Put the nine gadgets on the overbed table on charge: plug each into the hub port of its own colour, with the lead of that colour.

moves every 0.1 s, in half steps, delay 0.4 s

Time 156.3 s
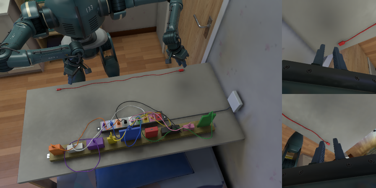C558 R402736418465593485474475407023e354669399 L555738447543590499437531571023e543675521

R440544514514480525500 L506544524525524486500e502510490
R451546512513480526500 L503540519525524486500e502512482
R467544508513480526500 L502536511525524486500e501508475
R481538503513482523500 L501530504525522486500e503510468
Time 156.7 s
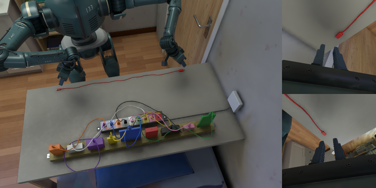C558 R386743422451586489492483402023e349669399 L558746455553585508454521586023e543680522

R491528502512484519500 L501520501522518488500e503512473
R497518500509488516500 L500512500516514491500e502510482
R500508500505494509500 L500504500509510495500e502506490
hold
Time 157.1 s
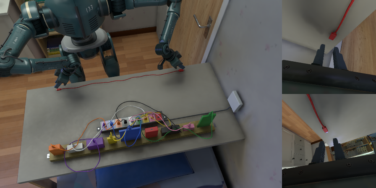C558 R377753424437577489509493401023e351676398 L559755459564576512472508596023e543682519

R500498500500500500500
hold
hold
hold
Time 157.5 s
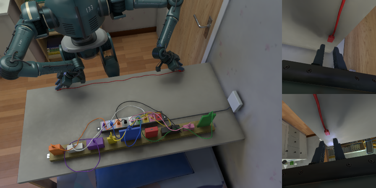C558 R376756424431571488517500401023e357681398 L559757459569571514482499598023e543684514

hold
R503500500
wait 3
R497512500 L500512500
R497524500 L499524499
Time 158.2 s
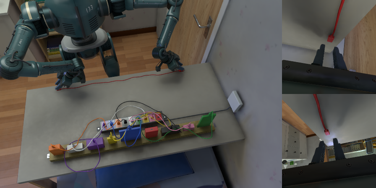C558 R376756424431571488517500401023e357681398 L559757459569571513482499598023e543684515

R497528500500498500500 L499528499
R499524501 L499524499
R500516500 L501516501
R500510500 L500508500
hold
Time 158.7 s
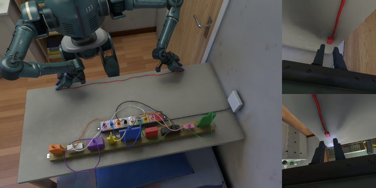C558 R376758424431571488517500401023e358682397 L559759459569571514481499598023e543684514

hold
R500500500500500500477 L500500500500500500477
hold
L500502500
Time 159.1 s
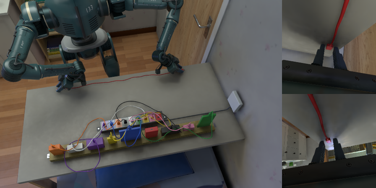C558 R376762424431571488518500402023e358685397 L559763459569571514481499598023e543685512

hold
hold
hold
hold
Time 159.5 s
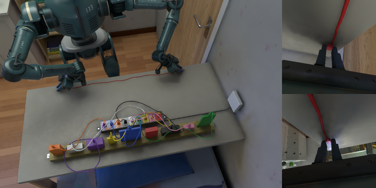C558 R376762424431571488518500402011e358685397 L559763459569571514481499598015e543685512

hold
R503490497 L500490497
R504474496 L499476496
R507452493495506494500 L500452492496494504500
R512432489491512487500e474444504 L501430486488488508500
R516414482488516484500e471410510 L499412482481484512500
R519404480485518481500e464406517 L498402477478482515500
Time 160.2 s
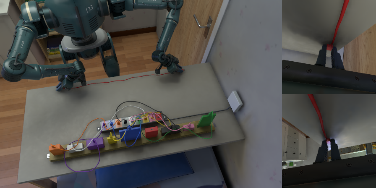C558 R376762424431571488518500402010e358685397 L559762459569571514482499598014e543685512

R521402476485520478500e456406526 L499400472478480515500
R523402471485520478500e457408533 L499400466478480515500
R527406465485520478500e460428533 L499404460478480515500
R530410459483520478500 L501408456478480517500
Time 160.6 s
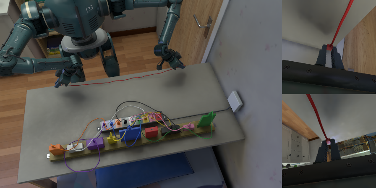C558 R378748421436576488510493401010e354672398 L558748456564576512474506596014e543682517

R532414452483520478500 L500414446477480516500
R535420446485518478500e480450532 L499418439477482516500
R540430437485518478500e493452528 L502428431478482515500
R544438430483520478500e501472516 L504438424478480515500
